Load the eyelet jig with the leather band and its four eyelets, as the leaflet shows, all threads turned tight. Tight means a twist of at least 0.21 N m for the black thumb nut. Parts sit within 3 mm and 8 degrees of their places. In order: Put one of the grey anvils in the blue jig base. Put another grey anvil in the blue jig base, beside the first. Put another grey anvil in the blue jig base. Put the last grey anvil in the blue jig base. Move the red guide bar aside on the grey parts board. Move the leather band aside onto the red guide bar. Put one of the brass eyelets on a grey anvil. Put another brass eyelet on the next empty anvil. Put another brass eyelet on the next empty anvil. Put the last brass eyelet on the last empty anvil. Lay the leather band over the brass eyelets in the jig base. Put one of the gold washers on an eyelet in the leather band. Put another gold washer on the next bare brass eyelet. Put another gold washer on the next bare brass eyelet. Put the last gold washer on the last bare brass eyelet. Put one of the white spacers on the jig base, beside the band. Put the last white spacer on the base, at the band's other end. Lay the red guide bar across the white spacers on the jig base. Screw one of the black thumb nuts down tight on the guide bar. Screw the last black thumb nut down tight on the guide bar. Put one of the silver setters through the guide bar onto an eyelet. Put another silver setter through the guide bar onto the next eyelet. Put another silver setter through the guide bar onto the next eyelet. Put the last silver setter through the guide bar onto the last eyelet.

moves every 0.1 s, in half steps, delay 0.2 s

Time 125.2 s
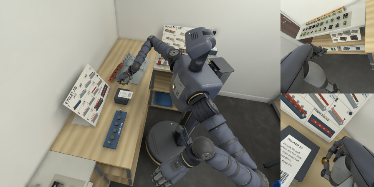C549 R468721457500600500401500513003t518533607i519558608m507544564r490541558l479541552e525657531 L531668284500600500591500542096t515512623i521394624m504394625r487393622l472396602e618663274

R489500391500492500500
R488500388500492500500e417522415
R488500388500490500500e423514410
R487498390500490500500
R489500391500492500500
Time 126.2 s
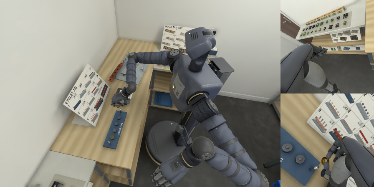C549 R462721401500600500400500498003t518533607i519558608m507544564r490541558l479541552e490668483 L531668284500600500591500542096t515512623i521394624m504394625r487393622l472396602e618663274

R488504396499494502500
R490510404500494500500
R494516416
R493520432497498501500
R494526452
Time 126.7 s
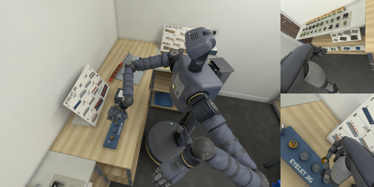C549 R460723374501600501400501492003t518533607i519558608m507544564r490541558l479541552e487671457 L531668284500600500591500542096t515512623i521394624m504394625r487393622l472396602e618663274

R496526471
R501518488
hold
R499500502
hold
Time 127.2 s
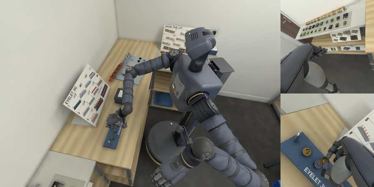C549 R459729367500600500400500492003t518533607i519558608m507544564r490541558l479541552e489674450 L531668284500600500591500542096t515512623i521394624m504394625r487393622l472396602e618663274

R499502502
R499518502501500498500e501502498
R499534502501500496500e502506497
R499534502e504512498
R500528500499500497500
R500516500
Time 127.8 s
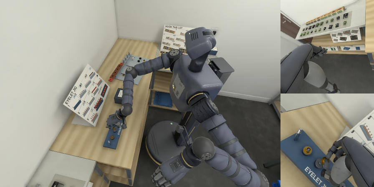C549 R459733367502600500400502492003t518533607i519558608m507544564r490541558l479541552e489675450 L531668284500600500591500542096t515512623i521394624m504394625r487393622l472396602e618663274

hold
hold
R503500499499500494500
R503500499499500490500
R500504500
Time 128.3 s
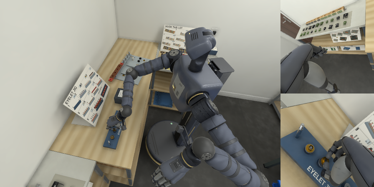C549 R459736367503600500400503492003t518533607i519558608m507544564r490541558l479541552e490676450 L531668284500600500591500542096t515512623i521394624m504394625r487393622l472396602e618663274

R500504500
R500506500501500498500
R500506500
R500508500
hold
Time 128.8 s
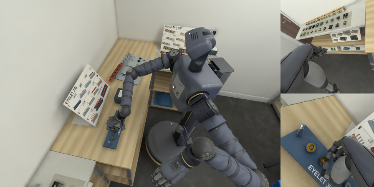C549 R459737367508600500401508492003t518533607i519558608m507544564r490541558l479541552e490677449 L531668284500600500591500542096t515512623i521394624m504394625r487393622l472396602e618663274

hold
R500500500t501503498r500501499
hold
hold
Rt500502499i500498499
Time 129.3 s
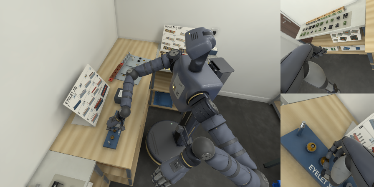C549 R459738367508600500401508492003t518533607i519558608m507544564r490542557l479542552e490677449 L531668284500600500591500542096t515512623i521394624m504394625r487393622l472396602e618663274

Rt499500500i500499500r500499500
Rt499498500i500502500
Rt500496501i500503500
Rt500495501i500506500r500500501
Rt500494501i499509500m500499505r500500502l500499503
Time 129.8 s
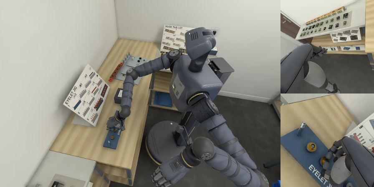C549 R459738367508600500401508492004t518532607i519558608m507544564r490541557l479542552e490677449 L531668284500600500591500542096t515512623i521394624m504394625r487393622l472396602e618663274

Rt500496500m500499507r500499506
Rt500498499m500499507l500500503
Rt499500499i499501500m500500505r500500503l500499504
Rr500500502l501498503
Rr500500502l500499503
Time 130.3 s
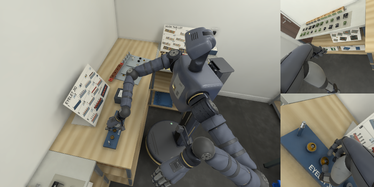C549 R459738367508600500401508492015t518526607i518568608m507543572r490540563l478541556e490677449 L531668284500600500591500542096t515512623i521394624m504394625r487393622l472396602e618663274

Rm500500501
Rr500500502l500500501
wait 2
R500496500
R500484500
R502468501
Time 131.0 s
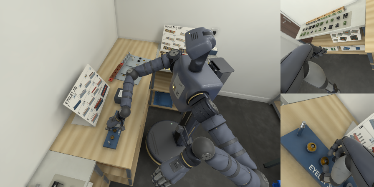C549 R459738367508600500401508492014t517526607i517568608m507543574r490540566l479539559e490677449 L531668284500600500591500542096t515512623i521394624m504394625r487393622l472396602e618663274

R501452510
R500442524
R501446549500502500500e487470552
R502456579500504500500e490474575
R503472599502506501500e498486593
